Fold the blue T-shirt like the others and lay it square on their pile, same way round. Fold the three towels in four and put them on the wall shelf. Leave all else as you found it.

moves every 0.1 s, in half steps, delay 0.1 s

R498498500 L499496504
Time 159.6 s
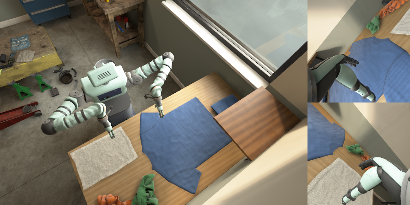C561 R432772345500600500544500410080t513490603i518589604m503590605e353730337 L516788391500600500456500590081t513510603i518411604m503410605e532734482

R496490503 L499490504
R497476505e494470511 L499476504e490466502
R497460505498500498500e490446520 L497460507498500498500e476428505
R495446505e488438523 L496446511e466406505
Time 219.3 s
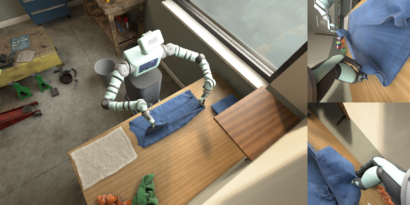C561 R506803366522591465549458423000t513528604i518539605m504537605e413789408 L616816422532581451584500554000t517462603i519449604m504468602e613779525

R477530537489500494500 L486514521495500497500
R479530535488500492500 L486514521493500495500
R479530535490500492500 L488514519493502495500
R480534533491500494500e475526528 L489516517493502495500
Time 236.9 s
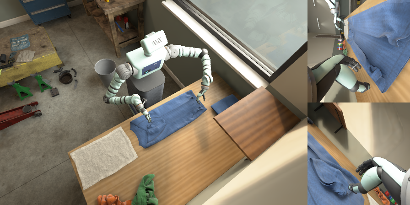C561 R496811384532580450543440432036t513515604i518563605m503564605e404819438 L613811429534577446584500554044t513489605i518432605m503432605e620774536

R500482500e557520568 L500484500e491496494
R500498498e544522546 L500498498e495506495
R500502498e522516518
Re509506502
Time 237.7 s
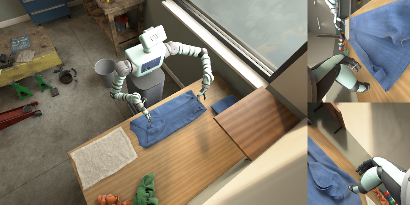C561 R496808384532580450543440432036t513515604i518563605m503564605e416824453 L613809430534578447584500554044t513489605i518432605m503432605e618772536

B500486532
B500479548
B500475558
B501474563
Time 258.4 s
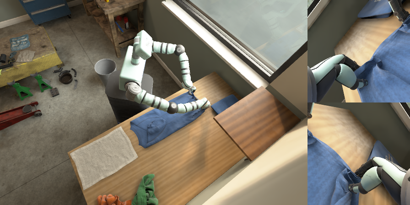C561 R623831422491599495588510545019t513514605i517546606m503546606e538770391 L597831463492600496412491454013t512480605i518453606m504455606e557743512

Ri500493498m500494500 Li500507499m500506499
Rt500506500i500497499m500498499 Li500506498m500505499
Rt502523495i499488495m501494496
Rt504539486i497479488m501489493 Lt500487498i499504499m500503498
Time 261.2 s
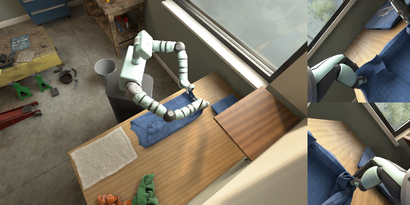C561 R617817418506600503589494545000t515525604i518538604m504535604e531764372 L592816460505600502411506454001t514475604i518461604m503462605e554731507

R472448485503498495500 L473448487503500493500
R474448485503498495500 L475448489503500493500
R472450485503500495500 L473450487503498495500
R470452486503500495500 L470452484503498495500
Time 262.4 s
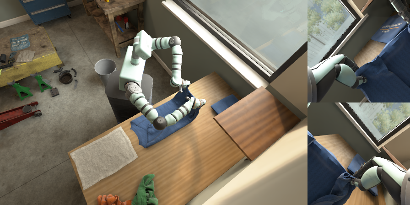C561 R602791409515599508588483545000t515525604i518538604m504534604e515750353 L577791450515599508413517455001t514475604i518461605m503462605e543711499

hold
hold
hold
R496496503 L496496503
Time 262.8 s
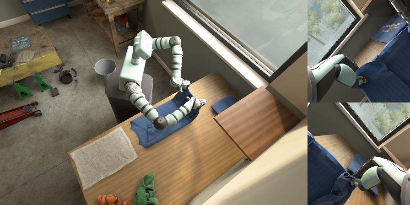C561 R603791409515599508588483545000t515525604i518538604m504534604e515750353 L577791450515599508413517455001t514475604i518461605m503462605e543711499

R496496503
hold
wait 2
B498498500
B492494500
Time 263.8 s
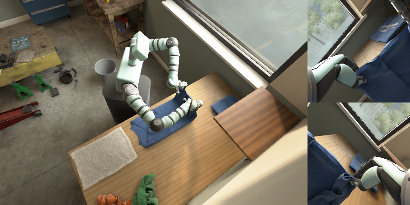C561 R594791404515599507588483545000t515525604i518538604m504534604e508750348 L568791446515599507413517455001t514475604i518461605m503462605e536711495

B460468500
B455465500
B451461501
B449459501
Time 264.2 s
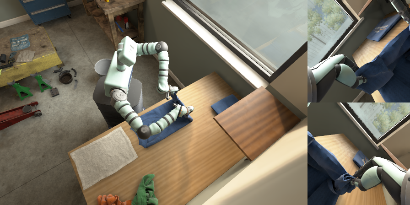C561 R574791392515599508588483545000t515525604i518538604m504534604e489750337 L548791433515599508413517455001t514475604i518461605m503462605e516711484

B448458500
B447458500
L500498502 B447458500
B449459500
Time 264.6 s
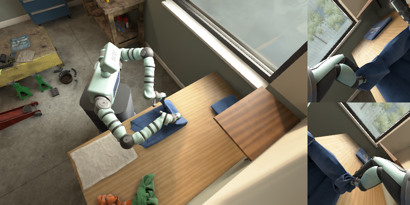C561 R548791376515599508587483545000t515525604i518538604m504534604e464750322 L522791418515599508413517454001t514475604i518461605m503462605e491711469

B452461500
B455464500
B459468500
B465472500
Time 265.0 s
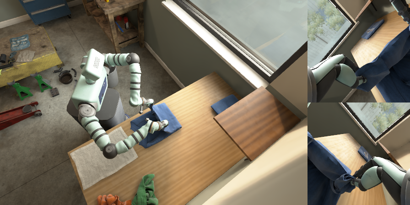C561 R525791362515599508587483545000t515525604i518538604m504534604e440750308 L499790404515598508413517454001t514475604i518461605m503462605e468711454

R501496506500500500500 B470476500
B477482500
B484487500
B491493500
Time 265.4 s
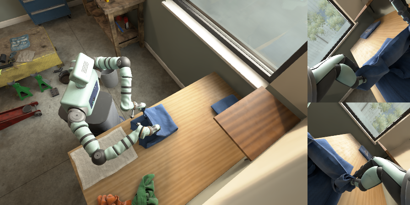C561 R511790354516598508587482545000t515525604i518538604m504534604e426750299 L485790396516598508413517454001t514475604i518461605m503462605e453711446

hold
R501498504
hold
hold
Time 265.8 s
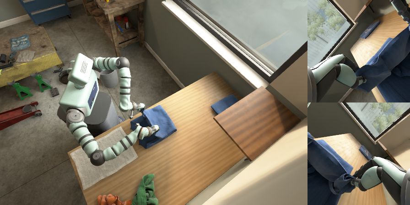C561 R511791354515599508588483545000t515525604i518538604m504534604e423750298 L485791396515599508413517454001t514475604i518461605m503462605e450711444

hold
hold
hold
hold
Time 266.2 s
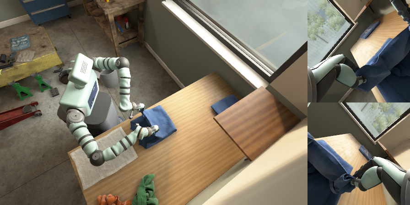C561 R510790353515598508587483545000t515525604i518538604m504534604e423750297 L484790395515599508413517454001t514475604i518461605m503462605e450711444

hold
hold
hold
R499496504 L498496502 B499499500
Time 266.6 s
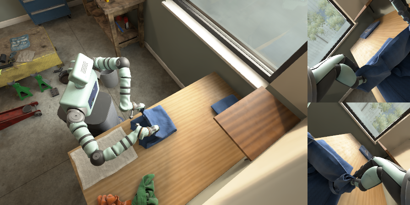C561 R510791354515599508587483545000t515525604i518538604m504534604e423750297 L484791395515599508413517454001t514475604i518461605m503462605e450711444

R504496507 L504496507 B498498499
R506496511 L506496511 B496497498
R511496514 L509498514 B494496498
R514496518500498500500 L514496518500498500500 B493494498
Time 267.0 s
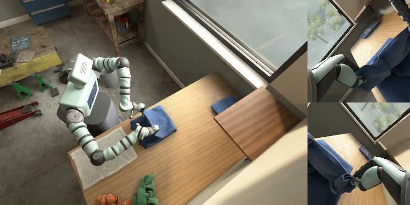C561 R510791354515599508588483545000t515525604i518538604m504534604e422750298 L484791395515599508412517455001t514475604i518461605m503462605e450711444

R517494521 L516496519 B492493497
R521496522 L519498521 B490492497
R523498524 L523496524500498498500 B489491496
R524496526500498498500 L524494526 B489490496
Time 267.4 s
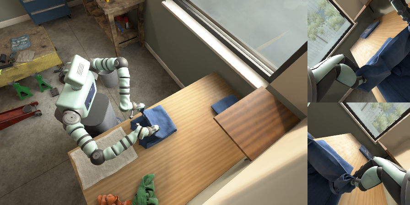C561 R510791354515599508588483545000t515525604i518538604m504534604e422751299 L484791396515599508412517455001t514475604i518461605m503462605e447711444

R526494527 L524496526 B489490496
R526496527 L524498526500498500500 B488490496
R526498527500498500500 L524498526 B488491496
R524496528 L521496524500498500500 B489491496
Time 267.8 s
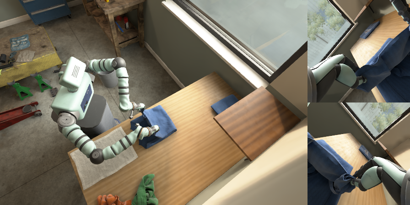C561 R510791353515599508588483545000t515525604i518538604m504534604e421752300 L484791395515599508413517455001t514475604i518461605m503462605e444711444

R522494526 L519496525 B490491496
R521496520 L519498523 B491492497
R518498517500498498500 L518498517 B492493497
R514496518 L513498516500498500500 B493494498
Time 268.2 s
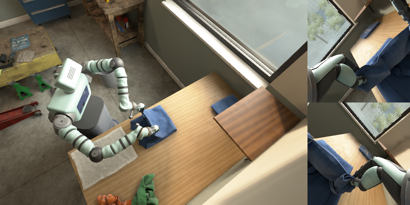C561 R510791353515599508588483545000t515525604i518538604m504534604e419753303 L484791395515599508412517455001t514475604i518461605m503462605e440712443

R509496514 L509496512 B494496498
R506496511 L506496511 B496497499
hold
L501498504
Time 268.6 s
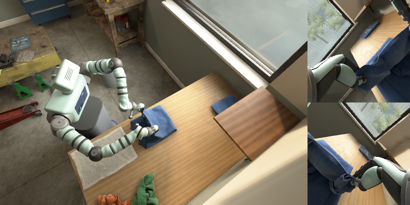C561 R510790354516598508587482545000t515525604i518538604m504534604e418754304 L484790395515599508413517455001t514475604i518461605m503462605e438712443

R500498502
hold
hold
hold
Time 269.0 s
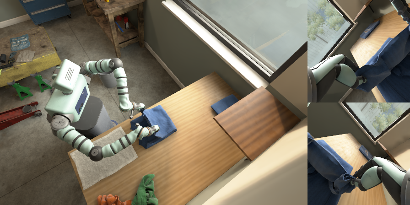C561 R510791354515598508588483545000t515525604i518538604m504534604e418754304 L484791395515599508413517455001t514475604i518460605m503462605e438712443

hold
hold
hold
Le509514506
Le517526515
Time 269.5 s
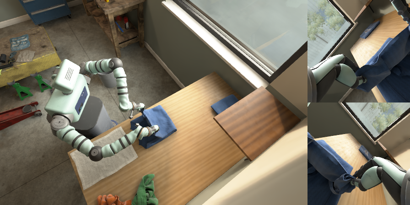C561 R510791354516598508588482545000t515525604i518538604m504534604e418754304 L484791395515599508413517455001t514475604i518460605m503462605e438712443

R491504498502500498500 L491506498502500498500
R479522488503500495500 L479522488503500493500
R469534480504502491500 L469534478504502491500e503526467
R466538474504502491500 L466538474504502491500
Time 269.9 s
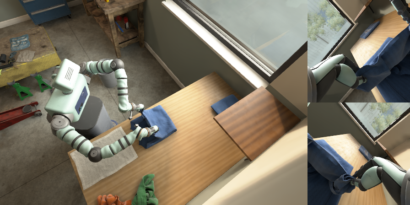C561 R508793353517598509587481545000t515525604i518538604m504534604e416755301 L482793394517598509413519455001t514475604i518460605m503462606e440716442

R466538476504502491500 L466538476504502491500
R467536478504502491500 L469538478504502491500
R467538480504500491500 L469540480504500491500
R472540485504500491500 L474538483506500489500
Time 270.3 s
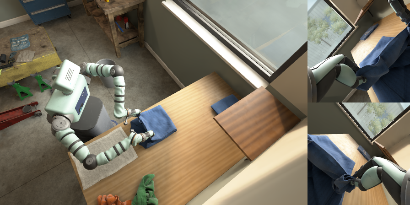C561 R503801348524596511586473543000t515526604i518538604m504534604e409761292 L476801389523597511414526457001t514474604i518460605m503462606e440721433

R477542486504500491500 L477540486506500489500
R479542486506500491500 L479542486504500491500
R481540488506500491500i495473481 L481542488504500491500
R481540488504500491500 L481540488504500491500
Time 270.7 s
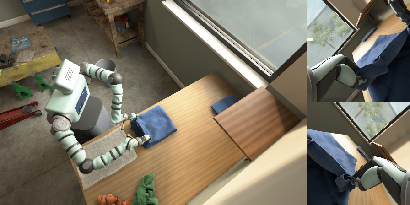C561 R497812343532594515584465541000t515526604i518538604m504534604e402769288 L471812385531594516416535458001t514474604i518460605m503461606e437728423

R481538490502500491500 L481538490504500491500i495529480
R487532495503500493500 L488532492
R491530498 L493528497502500498500e500536492
R494528499 L494528499500500498500e504538497
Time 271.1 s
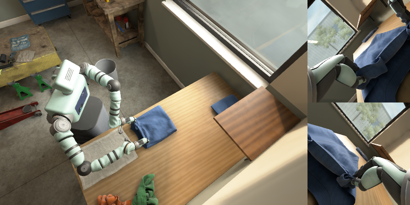C561 R494820341537591518582459540000t515526604i518538604m504534604e396777286 L468820382537591518418541460001t514474604i518460605m503461606e434736415

R496522499500500498500 L494522499500500498500t505457474e501532496
R496510501 L496510501
hold
hold
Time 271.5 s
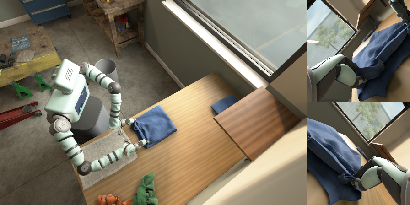C561 R493826340538591518581458540000t515526604i518538604m504534604e395780287 L467826381538591519419542460001t514474604i518460605m503461606e434742414

hold
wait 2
R500498502 L500498502
hold
hold
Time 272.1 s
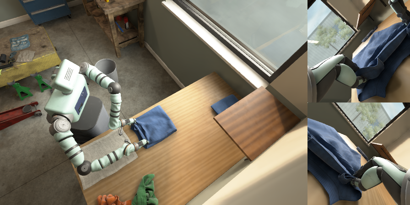C561 R493826340538591518581458540000t515526604i518538604m504534604e395780287 L467826381538591519419542460001t514474604i518460605m503461606e434742414

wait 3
R494498501498498502500 L496496501498498500500
R492498500499496504500 L493496497498496502500
R489496498499496504500 L491496498499496504500
R491496498498496502500 L491498498499496504500
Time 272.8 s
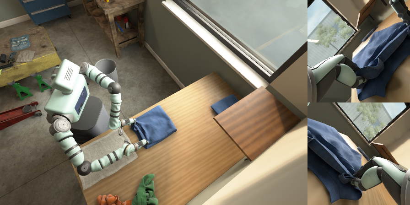C561 R493826340536591519581459541000t515526604i518538604m504534604e396777287 L467826381537591519419541458001t514474604i518460605m503461606e434742414

hold
R496496503498498500500
hold
hold
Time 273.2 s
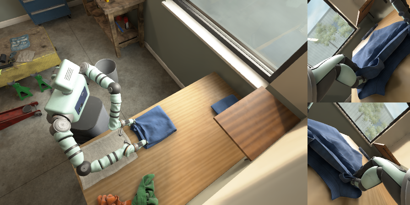C561 R492826339535592519581460544000t515526604i518538604m504534604e396775286 L466826380535592519419539457001t514474604i518460605m503461606e434742414

hold
hold
R496498501
R494498501
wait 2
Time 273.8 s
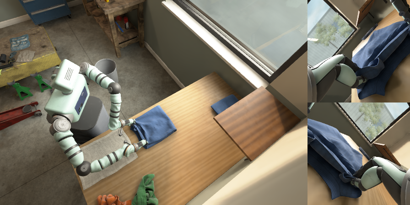C561 R491826339535592518581461544000t515526604i518538604m504534604e396775286 L466826380535592519419539457001t514474604i518460605m503461606e434742414

hold
hold
R496494503499500504500t504541476 L496496501496498503500t505457475
R494494501495498507500t503534483i497482488m500497496 L494494499493498507500t503464482i497521487m501508493
R492494502494496509500t499512496i500504499m499517502 L494494499494498509500t500488496i499498498m500488500
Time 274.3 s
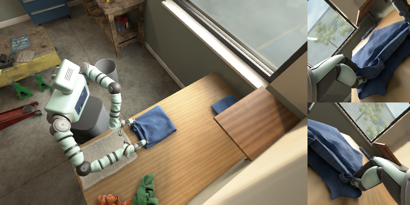C561 R491826339533593518582463544000t515526604i518538604m504534604e396774286 L465826380533593518419537456001t514474604i518460605m503461606e435742415

R492494502494496509500t498488501i501527502m499528503 L494496501496496509500t499513501i500475501m500477501
R494494501495498507500t498480501i500530501m499529502 L494496501495496507500t499519501i500473500m500475500
R492494500495498507500t499476501i499529499m499522500 L494494499495496507500t499523500i500472499m500480499
R492494500494496509500t500488500i499512499m500513499 L494494499494496509500t499512499i500488499m500488498
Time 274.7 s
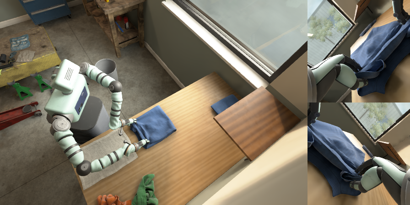C561 R490825338527595515583470547034t513515605i518564606m503562606e399769286 L464825380526595515417530452035t513485605i518437606m503438606e436741417

R494494501494496509500i499503499m500506499 L494494499494498509500t500503500i500497500
R495494503496498509500t500501500i500498500m500502500 L496496501495498507500t500499500m500498500
R493494504496498509500e511482506 L496496501495496507500
R492494502493496507500 L494494499494496509500
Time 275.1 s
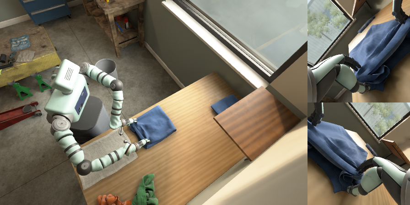C561 R489825338519597512583477550049t513508604i518570605m503570605e400765286 L463825379520597512417523449049t513491605i518430605m503430605e438741419

R494494501495496507500 L494494499496498509500
R494496501497498505500 L496496501497500505500
hold
hold
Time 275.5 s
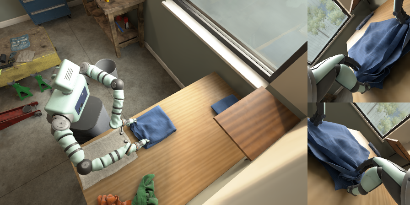C561 R488825337515598509583482553048t513509605i518570605m503570605e402762287 L462825378515598509417517448048t513491604i518430605m503430605e439741421

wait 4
R496502503t500501500i500499500 L498504502t500499500
R496508503t501512499i500492500m500496499 L496508503t501488499i500507499m500504499
R496510501t500502500i500498500m500498500 L496510501t500498500i500502500m500502500
R496510501t500510499i500493500m500496500 L498510500t500490499i500506500m500504500
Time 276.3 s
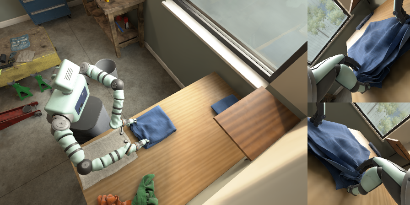C561 R488826337515598509583482553045t513511604i518568605m503569605e402762287 L462826379515598509417517448045t513489604i518432605m503431605e439742421

R496510501t499497500i500501500m500499500 L498510500t501479495i499514498m500509499
R496510501 L496510501t502476494i499517497m500510499
R496510503 L496510503t501486497i500510498
R496508503 L496510503t500499501m500505500
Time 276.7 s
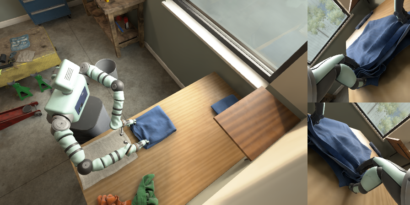C561 R487829337515598509583482553039t513514604i518565605m503566605e402764287 L462829378515598509417517448015t514470601i517445604m503439604e439744420

R496504503 Lt499505503i500499501
Lt499506502i500498501
hold
R498502502i500501501 Lt499504501i500498501m500502500
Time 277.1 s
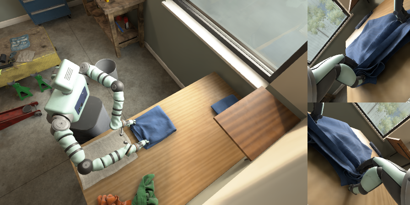C561 R487830337515598509583482553041t512513604i518566605m503567605e402765287 L461830378515598509417517448012t514469602i517447604m503442604e439745420

Rt501498501 Lt500503501
Rm500500501 Lt500503501i500498501
Lt500503501i500498501m500501501
hold
Rt501497500 Lm500501500
hold
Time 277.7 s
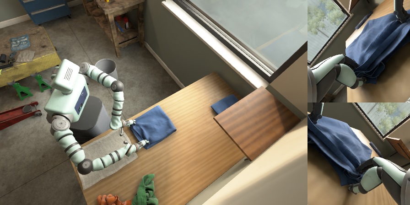C561 R487830337515598509583482553041t513513605i518567606m503567606e402765287 L461830378515598509417518448018t513475604i517446605m503442605e439745420

Rm500499500 L500500502
Ri500500499m500499499 L500498502t500502500i500497500m501500500
Rt501497500 L498494500t500508501i501492501m500495501
L498490500t500513501i501487501m500490501
Rt501497500i500501500 L498490500t500513500i500488500m500490500
L498488502t500509500i500492500m500491500
